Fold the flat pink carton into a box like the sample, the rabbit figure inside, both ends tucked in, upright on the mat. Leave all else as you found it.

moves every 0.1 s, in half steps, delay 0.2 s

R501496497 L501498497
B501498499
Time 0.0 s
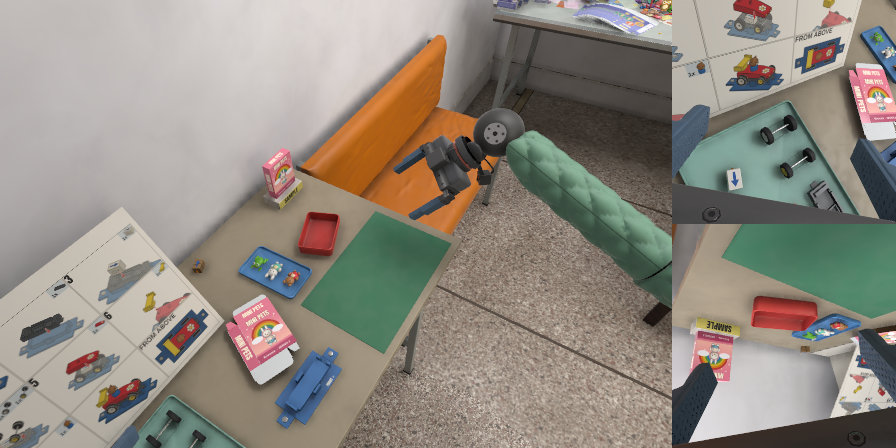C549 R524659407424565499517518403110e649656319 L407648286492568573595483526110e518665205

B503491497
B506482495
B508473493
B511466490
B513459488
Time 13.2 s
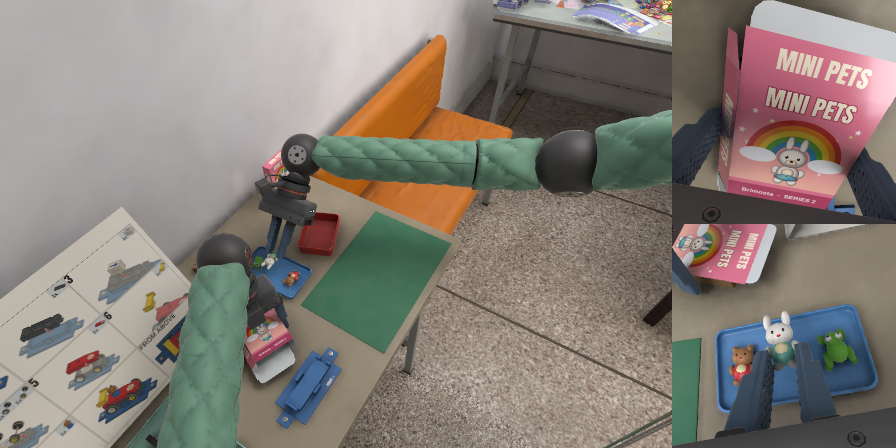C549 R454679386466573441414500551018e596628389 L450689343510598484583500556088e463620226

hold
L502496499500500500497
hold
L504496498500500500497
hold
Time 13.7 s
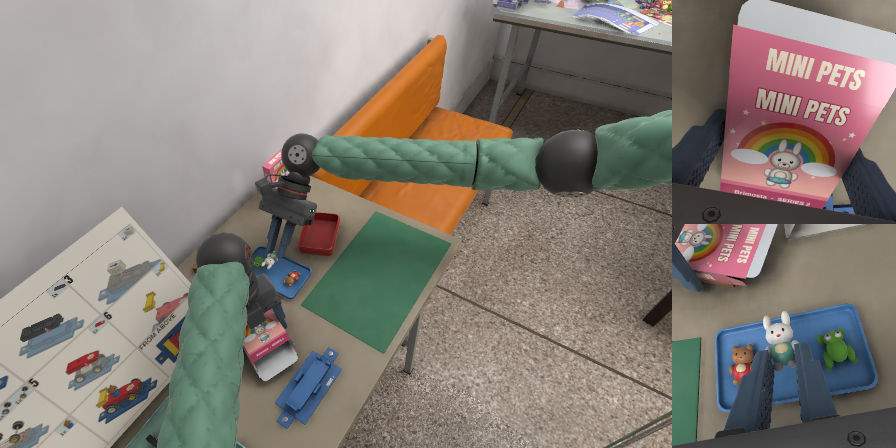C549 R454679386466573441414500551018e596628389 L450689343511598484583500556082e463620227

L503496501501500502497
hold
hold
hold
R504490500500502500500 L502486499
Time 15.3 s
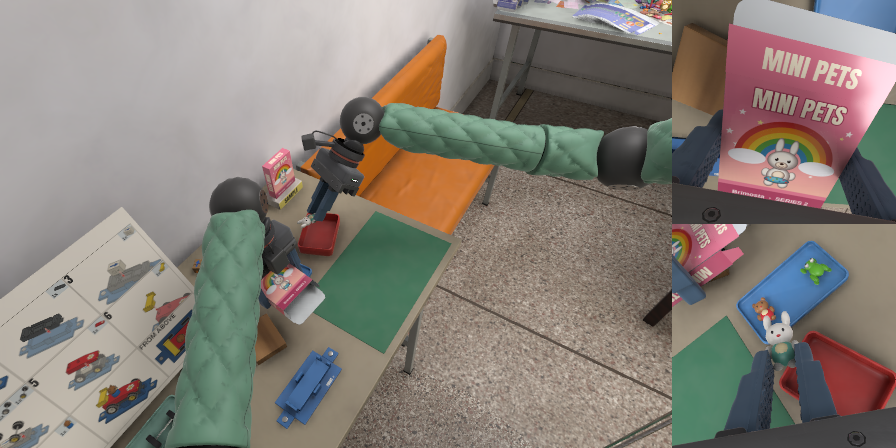C549 R479662399449578463453511587018e631637399 L463669361516599494562495579078e466623239

R590468521507536501500 L569486596502460499500
R588468515509532505500 L566488595499462498500
R583470511509528509500 L565488593497466499500
R580470508510524511500 L564490589496468500500
R566474503510520511500 L553492577496472502500
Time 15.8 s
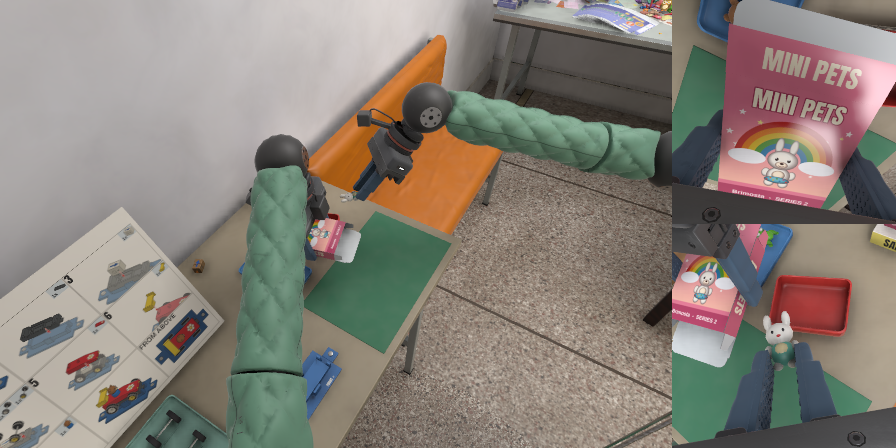C549 R502654405440579486486506599018e657641400 L481666387519598502528493596078e476631260

R551480500510514511500 L541494562496478502500
R530490497508508507500 L526496541498486501500
R513498496504506505500 L516496523498492501500
hold
L503496501500498500500
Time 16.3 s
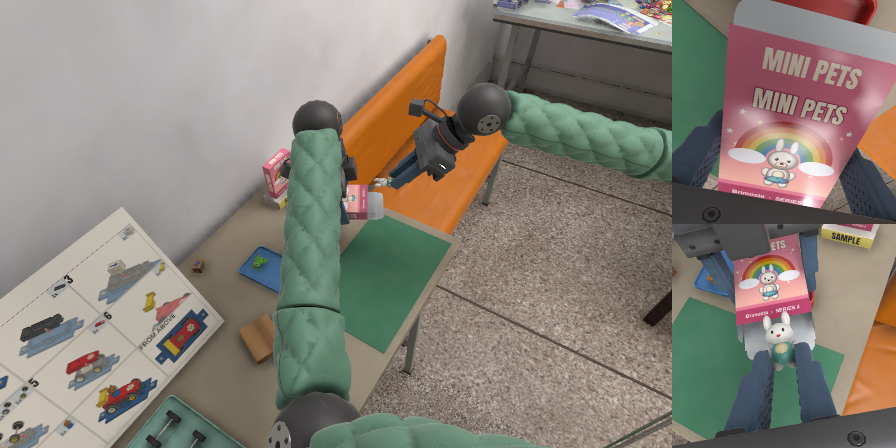C549 R518649406432573503502497600018e676644396 L494665406518598502505497600078e485632280

hold
hold
hold
hold
R498498496 L497496495
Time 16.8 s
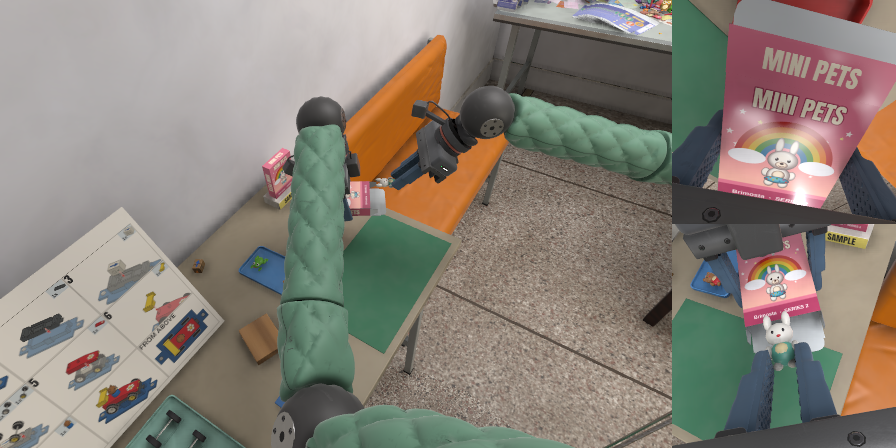C549 R519649406431573505504497600018e677644395 L494665408517598502503498600078e486631281

R497498495 L496498493
R497498495 L497498495
hold
hold
R502516499501500502495
R502536499500498504500
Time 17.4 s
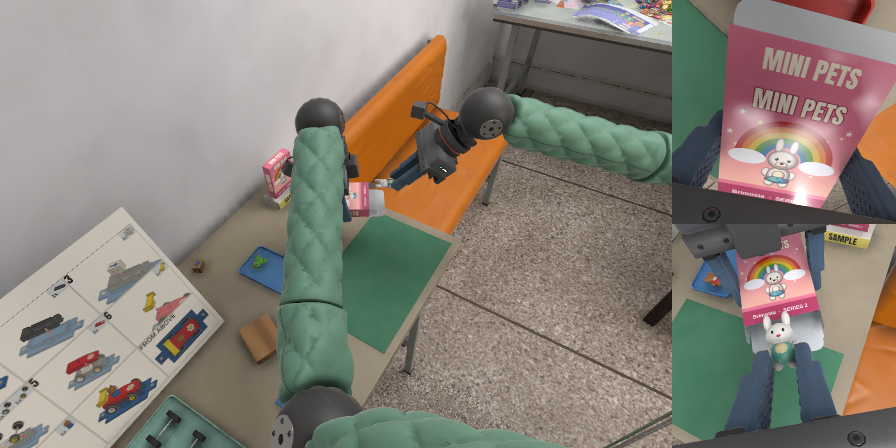C549 R518649406432573505503497600018e677645395 L494665407517598502503497600078e486631281

R497544499499498503495
R493542499
R490528498
R488516497
R481506498
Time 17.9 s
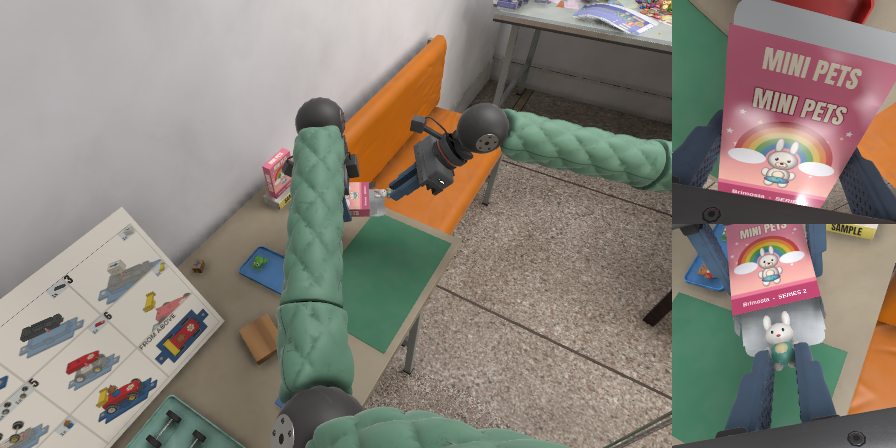C549 R518658406430571504503497600018e678646392 L494665407517598502503498600078e486631281

R475502499
R469500500
R466500499
R470498497
R474498497500500500514
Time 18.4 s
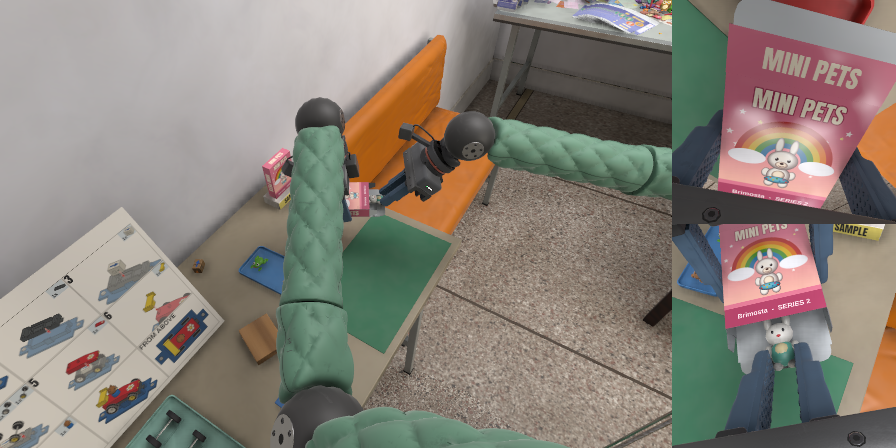C549 R512661407430572504503497600018e673648392 L494665407517598502503498600078e486631281

R488498497
R496498497
hold
R504496498501500502500
R513486498501500506500
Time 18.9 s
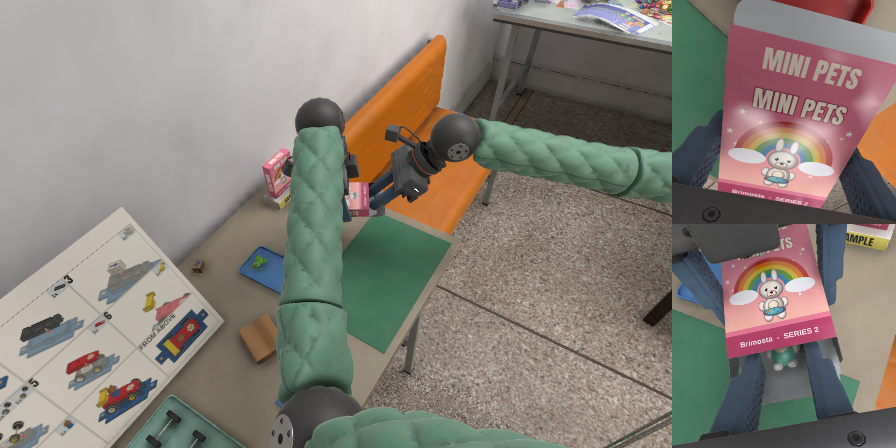C549 R506662407430572504503498600032e668648391 L494665407517598502503497600078e486631281

R521476497501500511506
R522478496501500515500
R514486497501500515540
R507494496502500508540
R501496497501500502537
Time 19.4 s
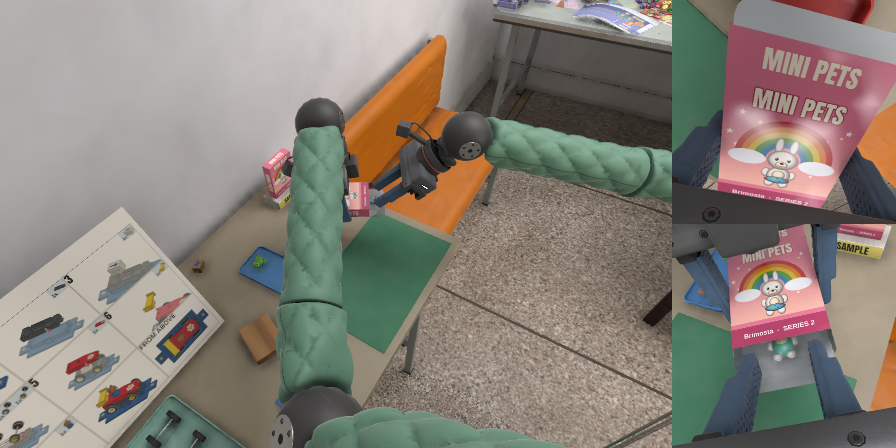C549 R510658406425566504503497600038e674649390 L494665407517598502503497600078e486631281

hold
hold
hold
R499498498501500497500
R493510499500500482500
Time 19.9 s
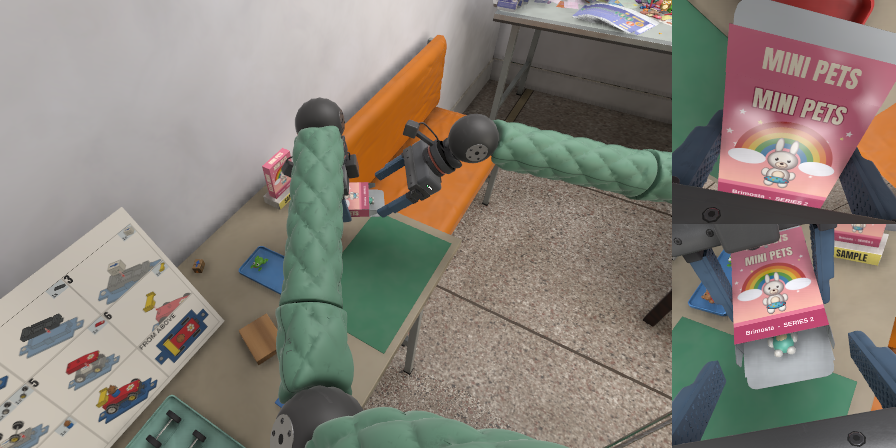C549 R511658406423564504503497600096e676649389 L494665407517598502503498600078e486631281

R486518498499502470460
R488510497499502476460
R494502496500500491460
R502498499499500498460
R504496498500500500478
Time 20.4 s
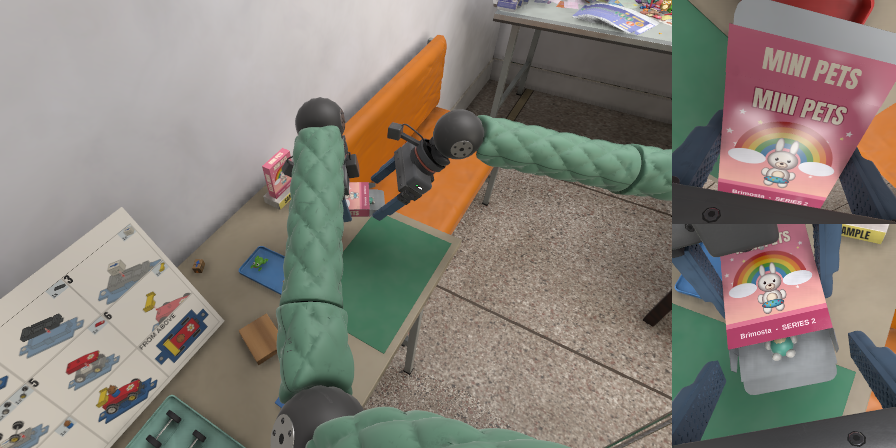C549 R509661406433575504503497600090e668647393 L494665407517598502503498600078e486631281

hold
R499496498501500502500
R495498498501500511500
R492498497501500520500
R490500498502498521500
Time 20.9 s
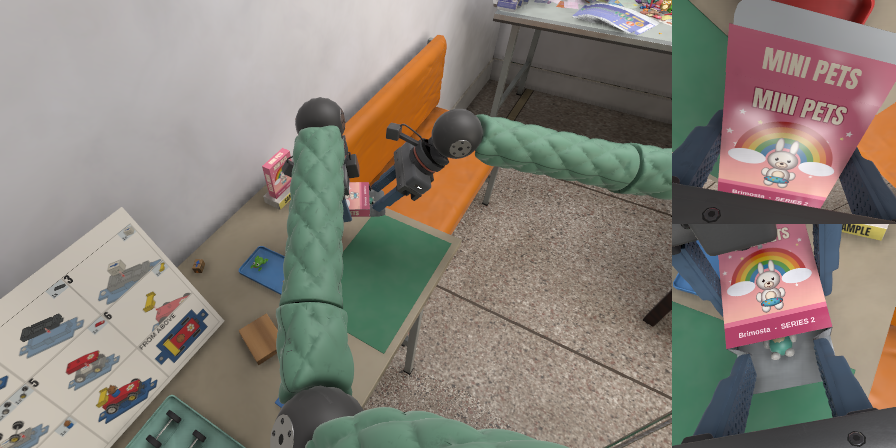C549 R509661407434575504503497600046e668647393 L494665407517598502503497600078e486631281

R490498498502498521500
R494498496501500515500
R498498496
hold
hold
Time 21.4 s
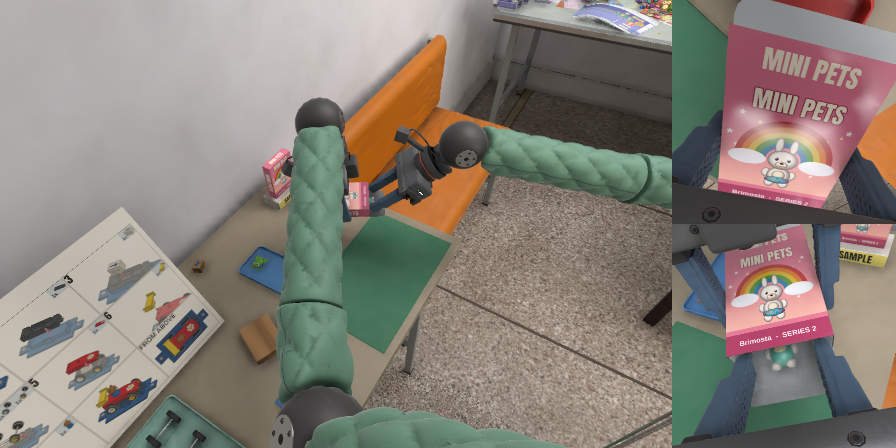C549 R507661407422562504503497600047e673650388 L494665407517599502503498600078e486631281

R513496496499500494500
R530496497498500487478
R540498496501500484500
R543502497500500482500
R537512498498500483500
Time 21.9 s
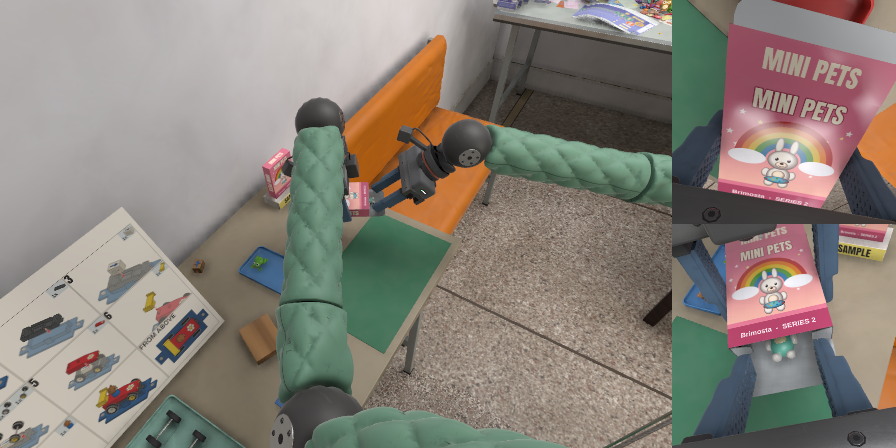C549 R510661407425566504503498600046e674649389 L494665407517598502503498600078e486631281

R525524497499500485500
R507532496
R495528498
R486516498
R483500497
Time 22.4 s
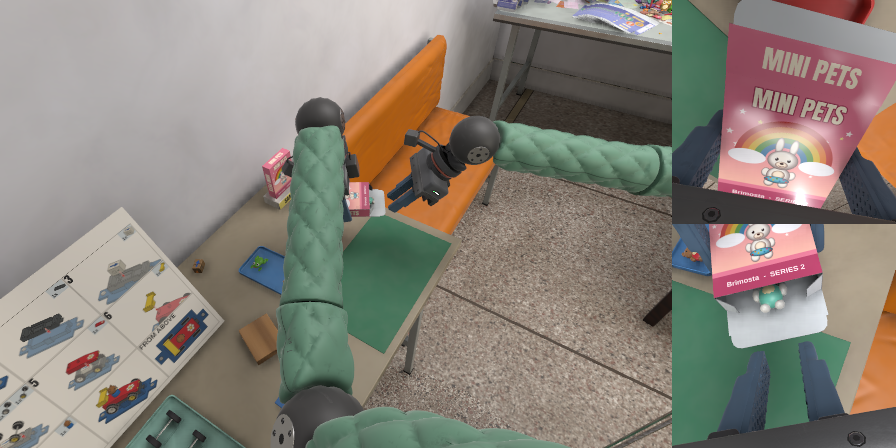C549 R517667407434575504503497600025e677647391 L494665407517598502503498600078e486631281

R488484497500500496500
R492474497501500488500
R489468496500500487500
R483468497500502487500
R479472497500502487500
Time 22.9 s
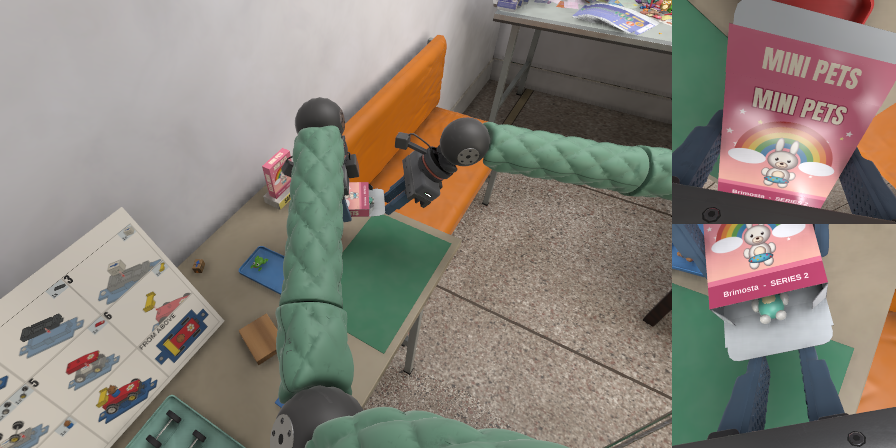C549 R514666406437577504503497600025e672647393 L494665407517598502503498600078e486631281

R479476497499500489500
R486478498499500494500
R492482497
R492486497
R489488496
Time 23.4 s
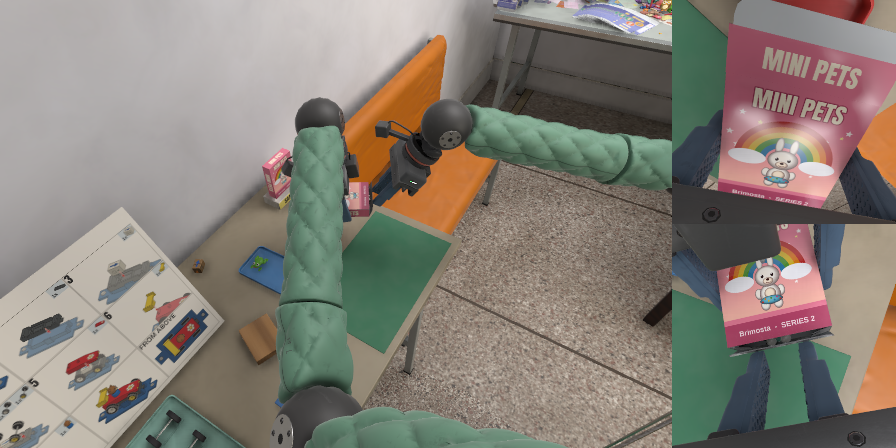C549 R509660407445583504503497600025e662644397 L494665407517598502503497600078e486631281

R488492497
R490494498
R502492499
R514488497501500502500
R519492498
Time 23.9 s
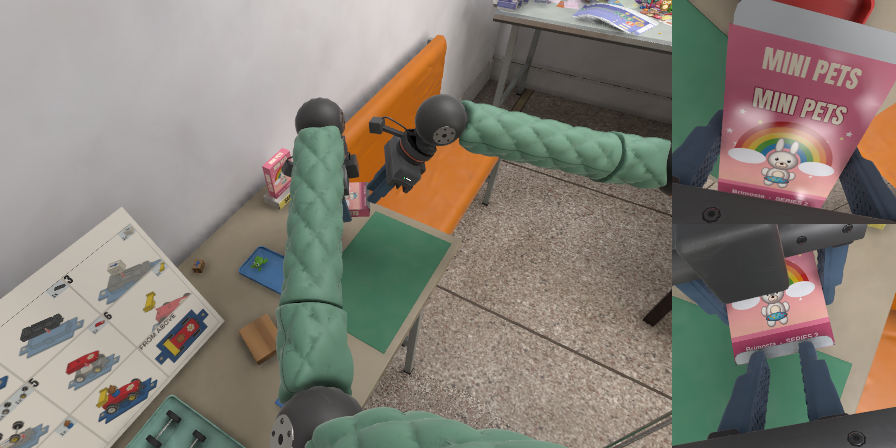C549 R506658406445583504503498600024e659644397 L494665407517598502503497600078e486631281

R516496497
R505502497
R499506498501500502500
R495508498
R495508498
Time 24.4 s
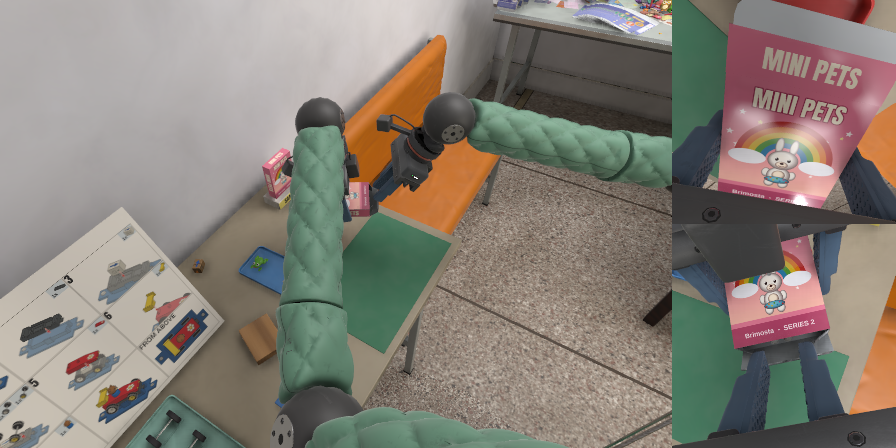C549 R510657406444583504503497600025e662644398 L494665407517598502503497600078e486632281

R496506497
R501506497
R504504498
R508504498
R510504497500500504500
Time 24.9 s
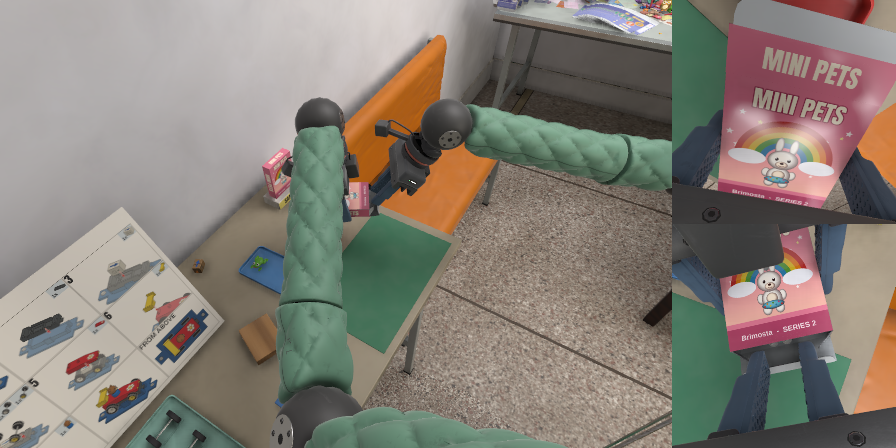C549 R509660406443582504503497600025e663644396 L494665407517598502503497600078e486631281

R512504497499498512500
R519502498500498518500
R523502498502500521500
R518514496501500520500
R508524498501500515500
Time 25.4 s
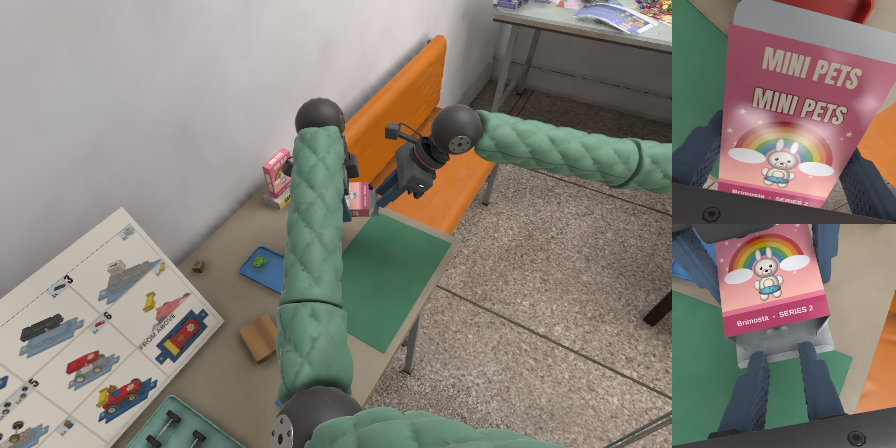C549 R512661407437578503503498600025e669646395 L494665407517598502503497600078e486632281

R496522500501500511500
R488512497502500508500
R486494498501500506500
R489482496500500504500
R490476498501500506500
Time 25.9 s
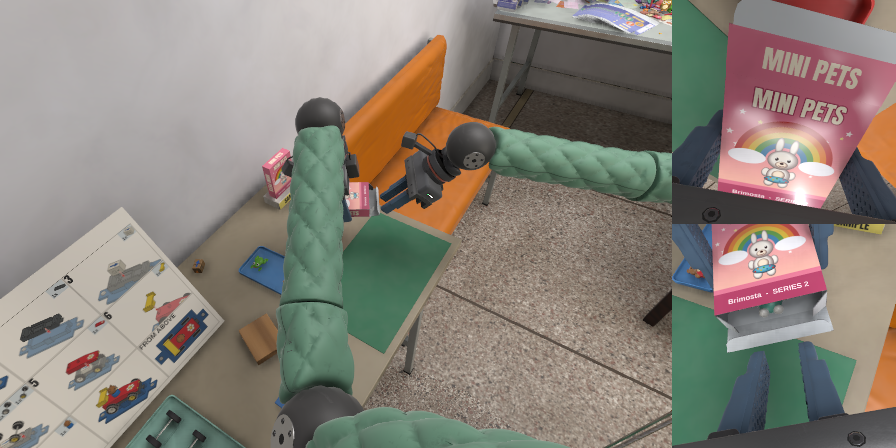C549 R513666406428569504503497600025e676649389 L494665407517598502503498600078e486631281

R490480498502500508500
R488484497
R485488496
R483492497
R486496498
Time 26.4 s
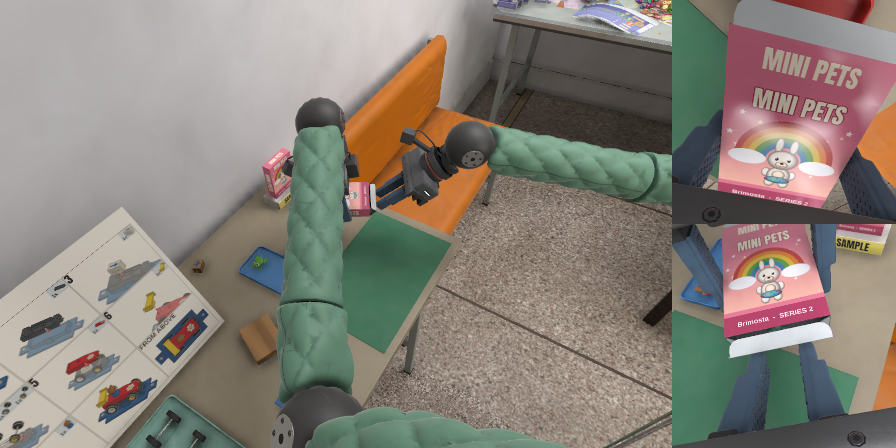C549 R510662406424565504503497600025e675649389 L494665407517598502503497600078e486631281

R501494497
R518488496
R525480497
R523476498
R514480497
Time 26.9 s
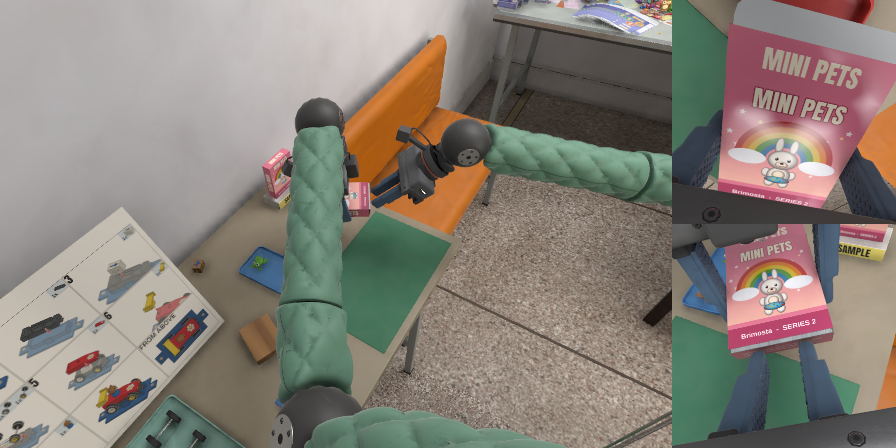C549 R509661406424565504503497600025e674649389 L494665407517598502503497600078e486631281

hold
hold
hold
R507490496500498500500 L498494496502502499500
R515482495499494498500 L495492494504504498500
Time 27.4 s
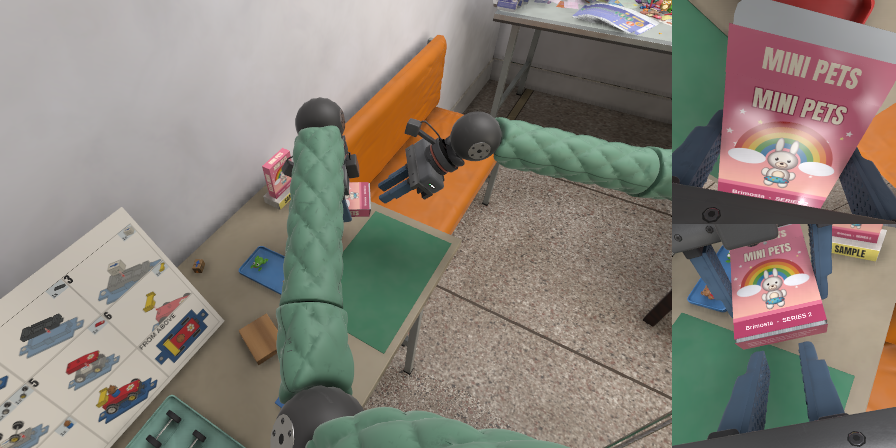C549 R512658406424565504503497600025e676648390 L494665407517598502503498600078e486631281

R520476495500488496500 L484486486508514498500
R520474495503482492500 L475482476514526497500
R518474496503476492500 L473484467517538498500e477496462
R513476494503472492500 L479490461518546500500
R510482493503472492500 L493502463518550505500
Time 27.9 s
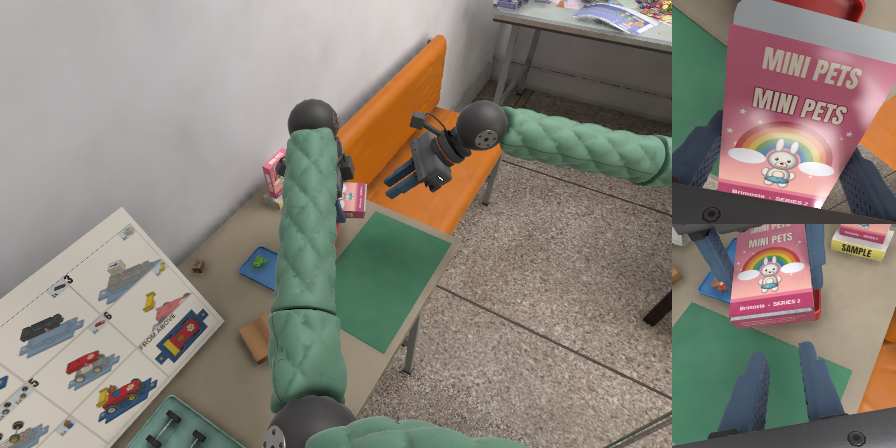C549 R516654406426567498495497600025e679644396 L491663405519598506513492599078e483631277

R508480494503472492500 L503512465516552510500
R507484492503472492500 L516522468512550512500
R505484491503470492500e472476529 L523526469510550515500
R502484490503466492500e467476527 L530536470507550519500
R501484488504464494500 L535542472506548522500
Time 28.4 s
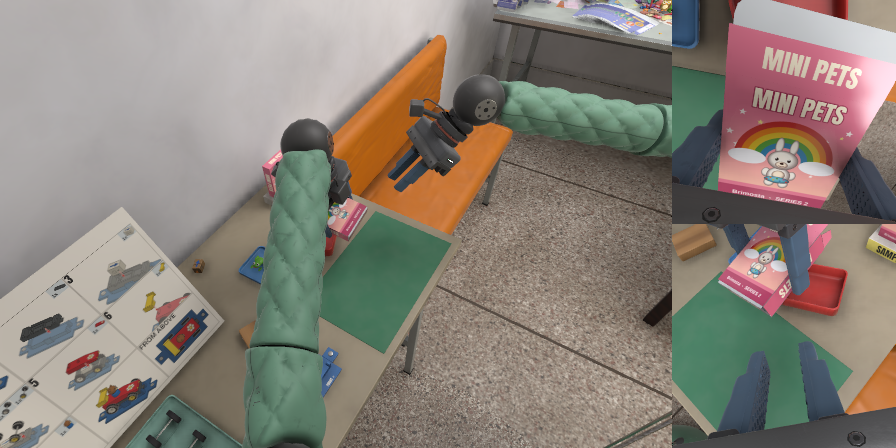C549 R518649405434573482469495595025e678634407 L490665396517598512557481580078e477630264

R500486487505460493500 L542548473507548523500
R499488485505456493500 L544550476510544526500
R496488482504450494500 L541546480518536527500
R493488481504448494500 L538538482524528526500
R491490478505446496500 L527528482533518522500
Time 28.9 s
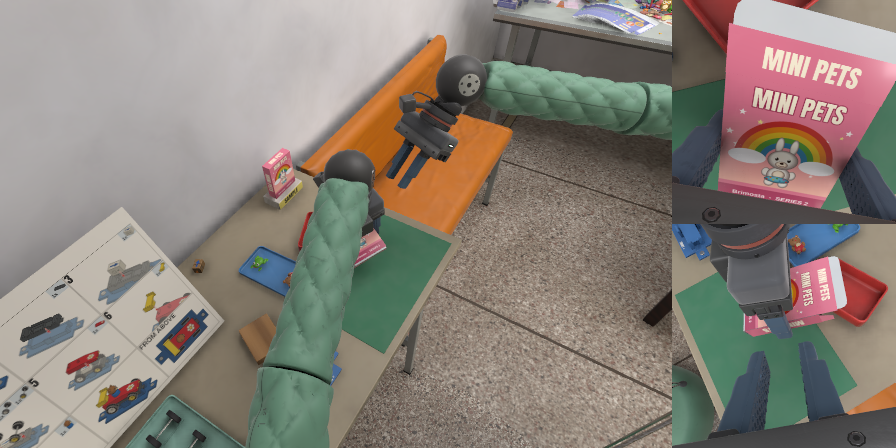C549 R519646402448578464438495578025e671627414 L499677389502599514589492546078e474630257

R490494476503446496500 L517514485540510518500e510524435
R487498473503446496500 L508502485544504517500e514526424
R484500472501446497508 L506492486548502517500e519526420
R484502472498448496500 L505484487552500515500
R484506472498450496520 L507484483554500516500
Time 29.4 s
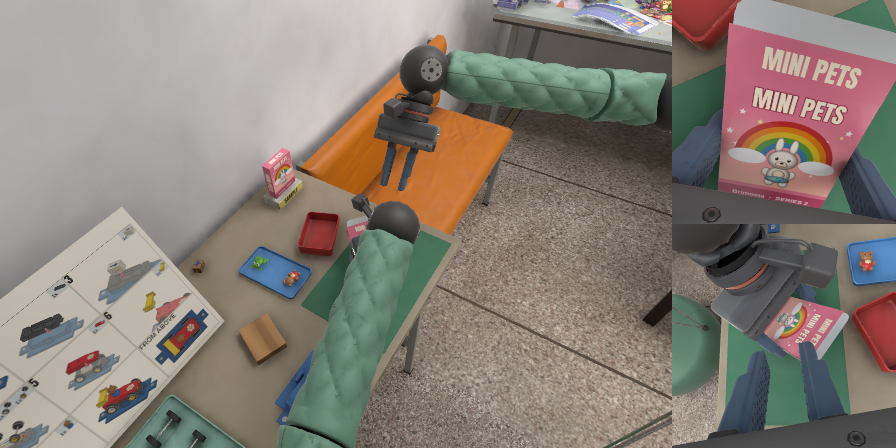C549 R516645397474581447408496538025e655621419 L506684385486589544595500530078e476635240

R482510471499454498500 L506482481555500518500
R482514471496456497516 L506486481554500516500
R482518469496460497500 L508488480554500516500
R482520469496464497516 L506492481550498516500
R486524471496472497500e440484491 L507496483543498515500e614564442
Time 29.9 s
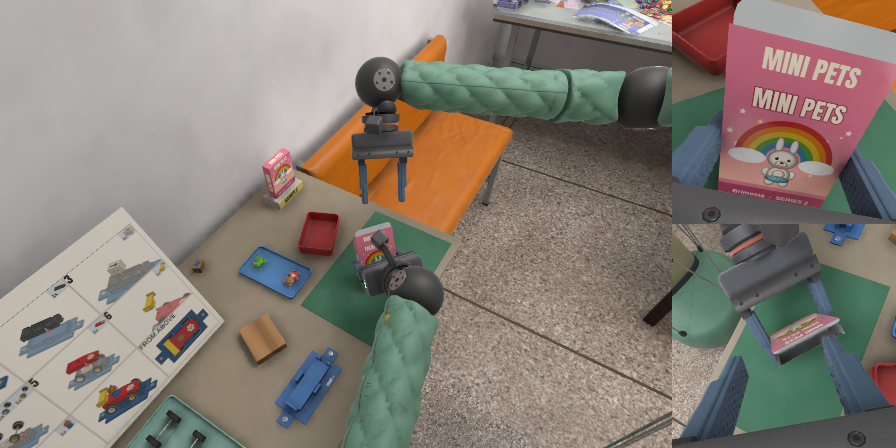C549 R511648389503579439400499494064e635618418 L507680381475555580595500530078e486643217

R489524477495480498516e453474503 L506498486535500512500e612558456
R497522484497488499500e469484500 L504502489521500507500
R499518489500494500500e479498494 L502502495511498504500
R502510495
hold
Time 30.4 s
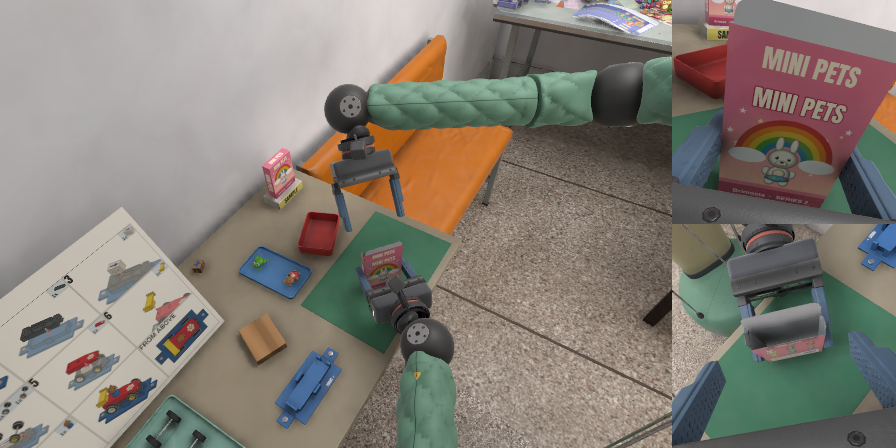C549 R507654382519577439405500470096e623614417 L509680377471522593596501530078e511656201

hold
hold
hold
hold
R504498500 L503498501
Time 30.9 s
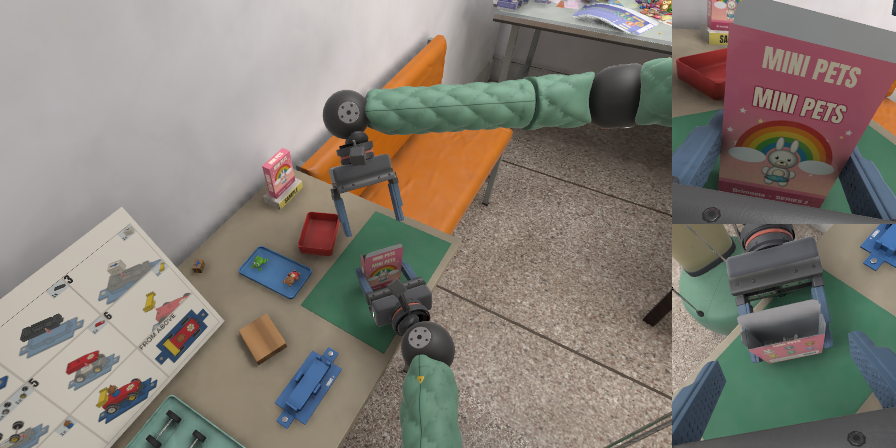C549 R507656382520577439405500469096e623614417 L508680377470520593595501531078e514657200

R505498502 L504498505
hold
hold
hold
hold
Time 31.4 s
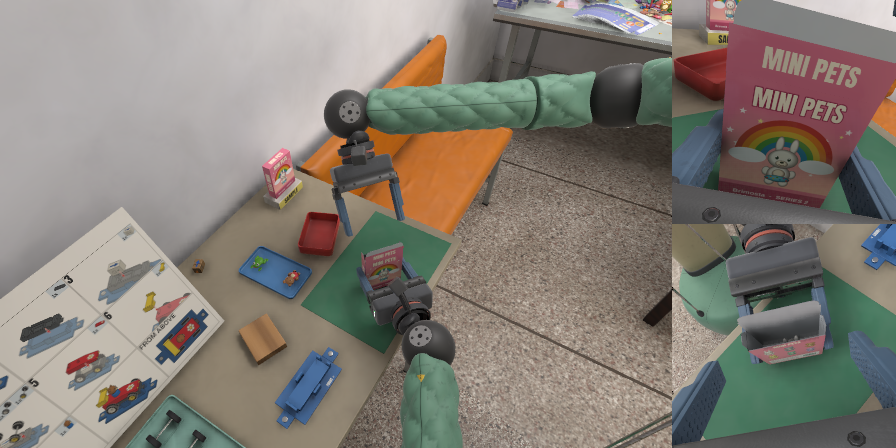C549 R507656382520577439405500469096e623615417 L509680378470520593595500531078e514658201

R508510480492500497500
R514522464482500495500
R516528463479500494500
R511522477482500495500
R506518484487500495500
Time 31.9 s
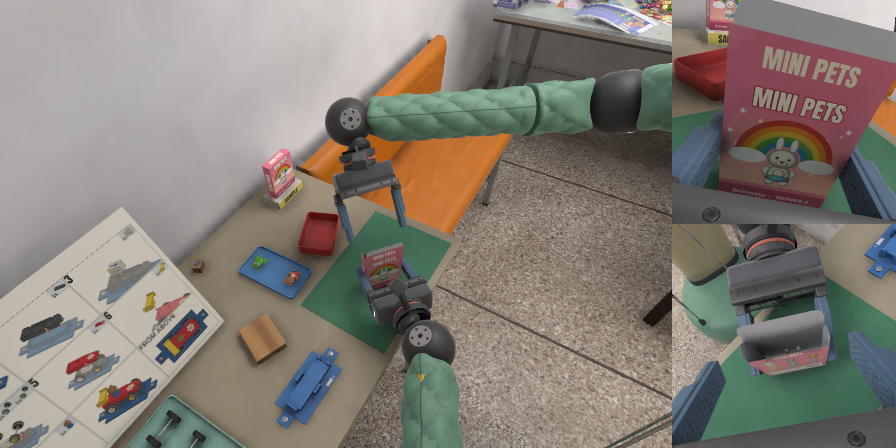C549 R509659378521573434405500469096e624618415 L509680377470520593595500531078e514658201

R504512489490500498500
R504506494
hold
hold
R504496500500500500460
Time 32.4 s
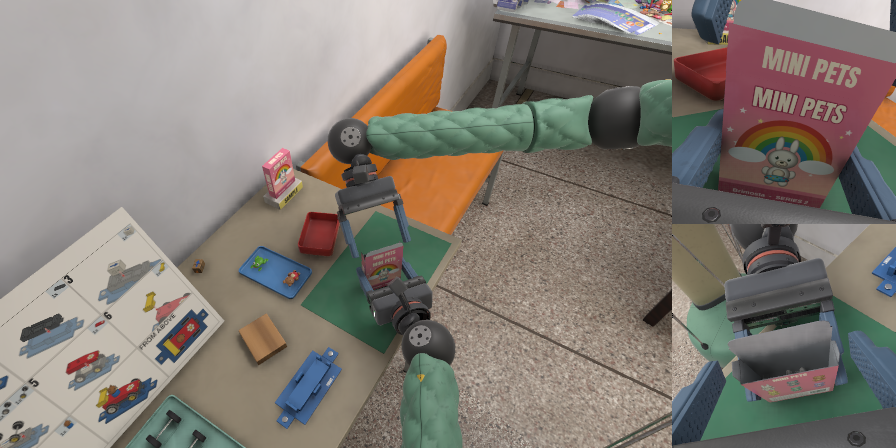C549 R510664374523564427405500470096e624622411 L509680378470520593595500531078e514658201

R504496500500500500460
R502498499500500500460
R502498499500500500465
hold
hold
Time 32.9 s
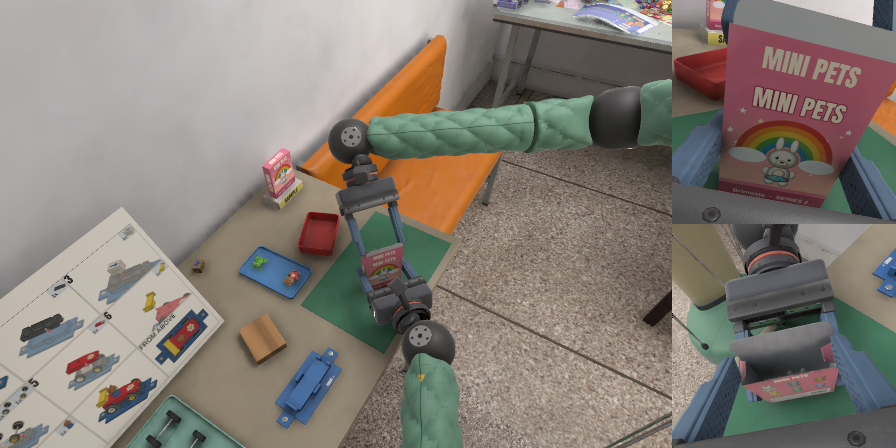C549 R510664374523564427405500470060e624622411 L509680378470520593595500531078e514658201

R502498499505500502500
R502504499513500505500
R504506498521500506500
R504508498521500507500
R504506498517500507500
